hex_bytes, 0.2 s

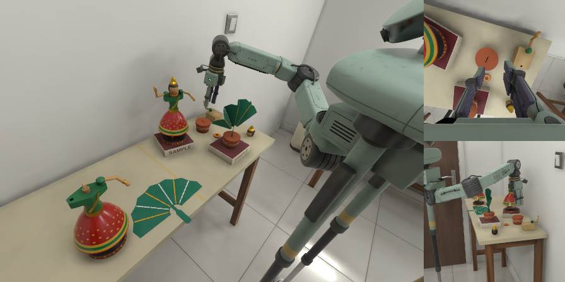R 32 420 864, -9 99 8, 45 -3 89, 38. Base. Camera 1377, 6 60 80, 99 -11 0

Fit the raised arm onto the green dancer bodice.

8C5A858C57E9835984AEB800800800
